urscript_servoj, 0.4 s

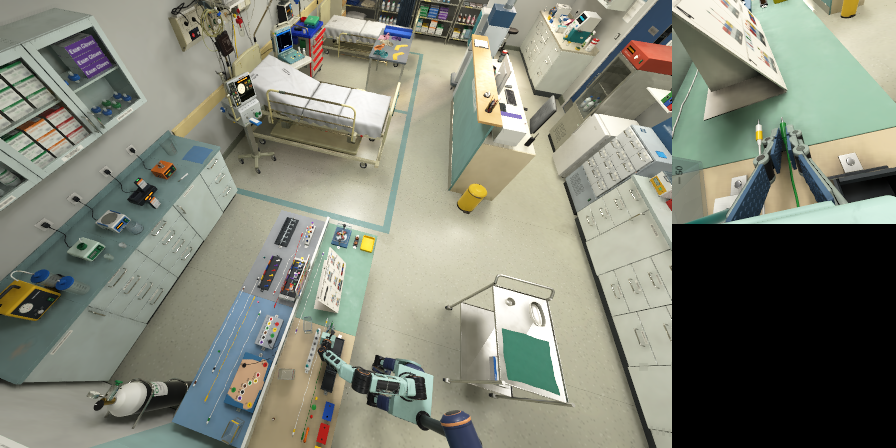R joints -14 60 -21 89 -42 42 -56, 585 -209 873, 4 -71 -71, -100 -5 0, 10. Torso joints 400. Base. Camera 547 107 2764, 12 -53 -84, -95 -30 5
servoj([-0.2376, 1.0407, -0.3740, 1.5479, -0.7400, 0.7249, -0.9742])
rq_move(237)
set_torso([0.400])
set_base([0.000, 0.000, 0.0000])

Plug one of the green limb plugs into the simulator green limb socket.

servoj([-0.2130, 0.9891, -0.3391, 1.5678, -0.7618, 0.7500, -0.9856])
rq_move(255)
